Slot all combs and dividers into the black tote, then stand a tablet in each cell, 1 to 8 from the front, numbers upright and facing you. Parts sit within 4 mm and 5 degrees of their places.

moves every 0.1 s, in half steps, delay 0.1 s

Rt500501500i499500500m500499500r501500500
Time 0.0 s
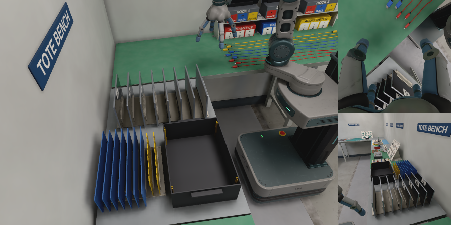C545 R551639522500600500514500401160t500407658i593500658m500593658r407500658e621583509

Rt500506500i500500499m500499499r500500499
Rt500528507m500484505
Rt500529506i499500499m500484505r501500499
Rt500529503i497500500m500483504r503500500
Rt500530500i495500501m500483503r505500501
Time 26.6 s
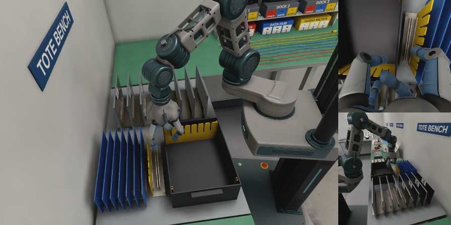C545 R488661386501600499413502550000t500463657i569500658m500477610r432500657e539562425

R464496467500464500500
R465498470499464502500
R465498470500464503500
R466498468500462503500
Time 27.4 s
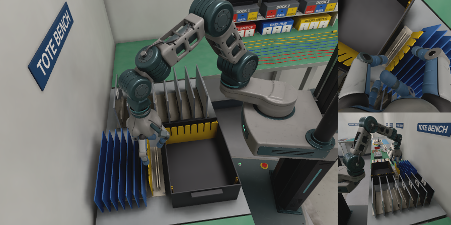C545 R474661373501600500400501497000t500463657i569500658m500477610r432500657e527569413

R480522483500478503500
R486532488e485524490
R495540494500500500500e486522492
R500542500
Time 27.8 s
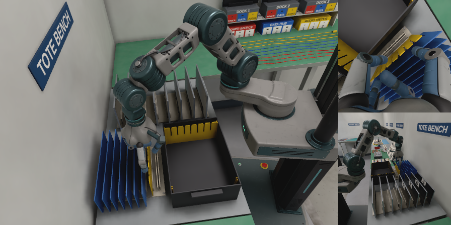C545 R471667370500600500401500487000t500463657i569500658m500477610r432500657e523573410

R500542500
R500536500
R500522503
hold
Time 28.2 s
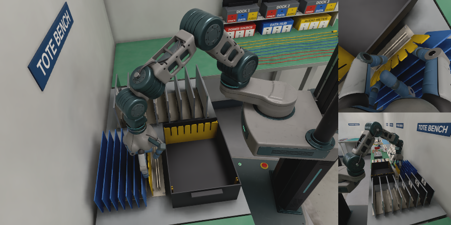C545 R471674370500600500401500487000t500463657i569500658m500477610r432500657e521575409

hold
hold
Rt500511500
Rt500509503
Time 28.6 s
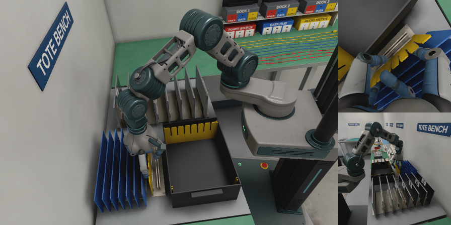C545 R471674370500600500401500488000t500465657i569500658m500477610r432500657e522575409

Rt500516498
Rt500525488
Rt500525487
Rt500523485i499500499
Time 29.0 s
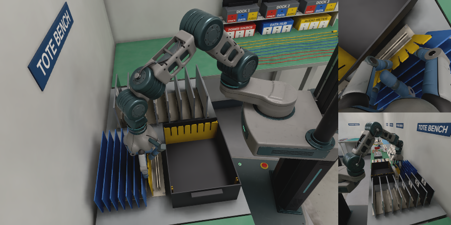C545 R471674370500600500401500488000t500482654i569500658m500477610r432500657e522575409

Rt500523485
Ri498500499
Rt500522485i498500499r501500501
hold
Ri498500500
Ri498500501
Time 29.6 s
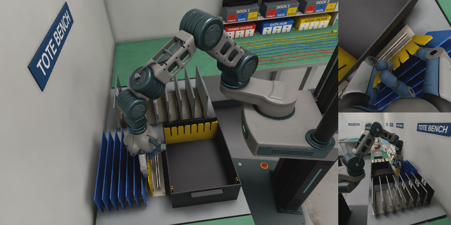C545 R471674371501600500401501488000t500484653i568500656m500477610r431500658e521575409

R498496499
R498474499
R500450500
R504432501
R509422501
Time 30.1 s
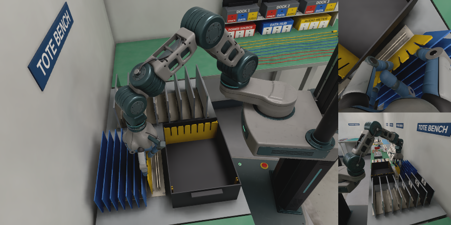C545 R471668370500600500401500488000t500484653i568500657m500477610r431500658e524572411

R516408502
R523402502
R528422495500494500500
R530450489501486498500
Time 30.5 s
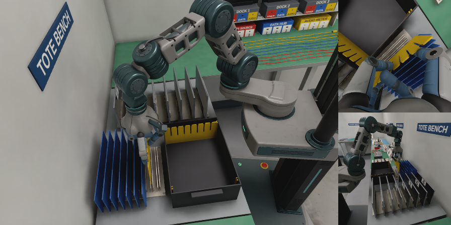C545 R475649371499600499401499487000t500484653i568500657m500477610r431500658e531566414

R532474483504474498500
R534488480503466500500
R539496476501462498500
R540500475502462497500
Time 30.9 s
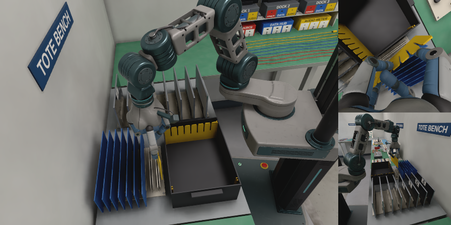C545 R482643367500600501405500468000t500484653i568500657m500477610r431500658e535564414

R540502472502460497500
R540502472501460498500
R540500475501462498500
R540500475501462498500
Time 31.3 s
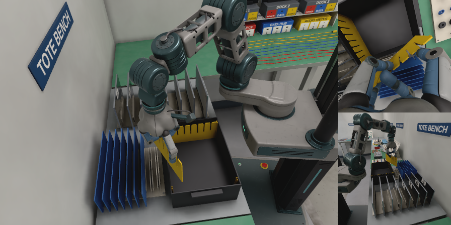C545 R490644361501600502419502442000t500484653i568500657m500477610r431500658e538563412

R539502473501462498500
R540502472501462498500
R540500475504462498500
R540500475504462498500
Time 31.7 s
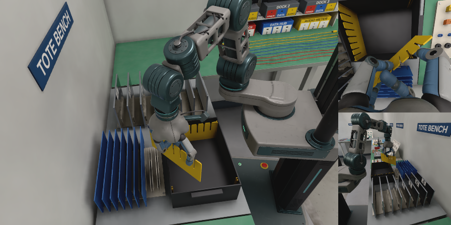C545 R499644356501600504438504421000t500484653i568500657m500477610r431500658e540563409

R540500472501462498500
R539500473501462498500
R539500473501462498500
R539502473501462498500
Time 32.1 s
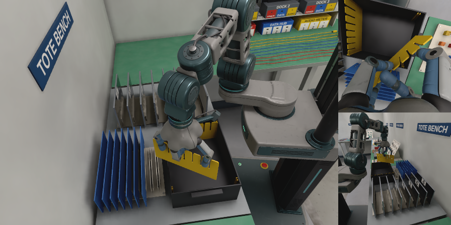C545 R507644350501600506463506407000t500484653i568500657m500477610r431500658e543563406

R540502475501462498500
R540500475501462498500
R541500473501462498500
R539502473503462500500
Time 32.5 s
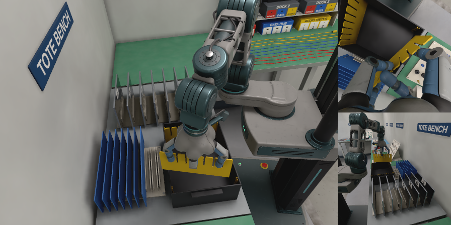C545 R516644344500600507491507401000t500484653i568500657m500477610r431500658e545562403

R532508479503468500500
R523514485501476498500
R513510492
R504504498
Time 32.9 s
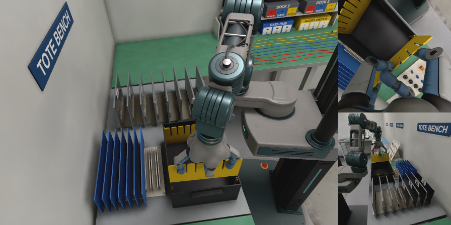C545 R522646340499600508512508401000t500484653i568500657m500477610r431500658e547563400

R500500500500500500500
R499500502
hold
hold
R497510500495502497500
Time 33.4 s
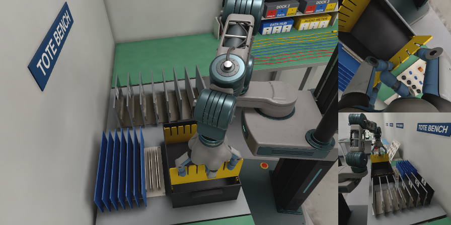C545 R522647340499600508512508401000t500484653i568500657m500477610r431500658e547563400

R496518499493502493500
R494514501493502495500
R494508501
R502506501498502503500
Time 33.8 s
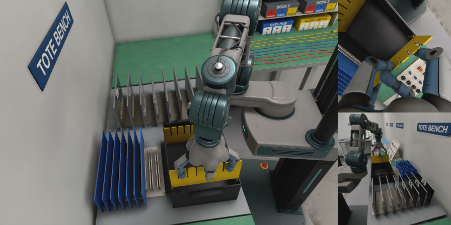C545 R521649340502600504511504401000t500484653i568500657m500477610r431500658e545563402

R506508502498500506500
R504508501499496504500
R503506500502494501500
R501506498500494500500e500508503
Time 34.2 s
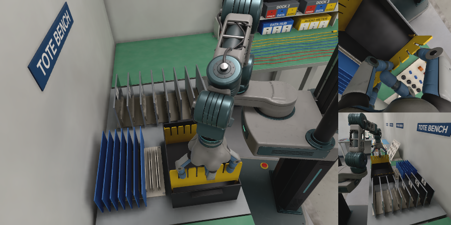C545 R522650340499600503512503401000t500484653i568500657m500477610r431500658e546563402

R502504501500494500500
R502502501500498500500
R501506498500500500500i500500501r501500500
hold
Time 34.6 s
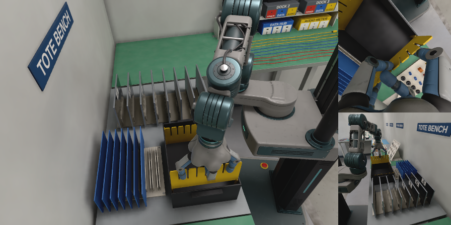C545 R522652340499600504513504401000t500484653i568500657m500477610r431500658e546564402

Rr501500499
Ri499500501
hold
Ri498500501r502500500
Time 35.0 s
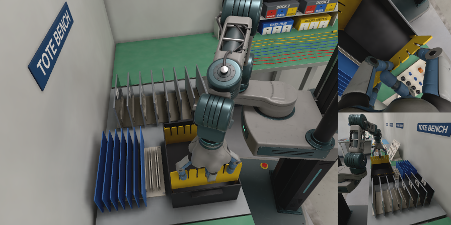C545 R522652340499600504513504401000t500484653i569500658m500477610r432500657e546564402

hold
R500510500
R498528499500500500500
R498550499
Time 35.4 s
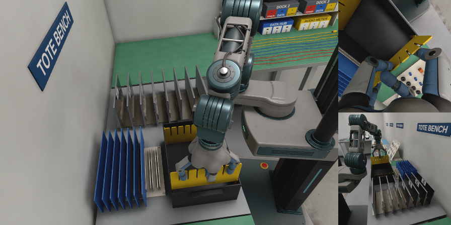C545 R522655340499600504513504401000t500484653i569500658m500477610r432500657e546564401

R499568502498500499500
R500576500
R500572500
R500558500
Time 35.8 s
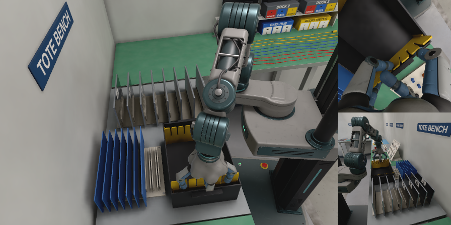C545 R522670340500600504512504401000t500484653i569500658m500477610r432500657e544568396

R502538501
R500520500
R500508500
hold
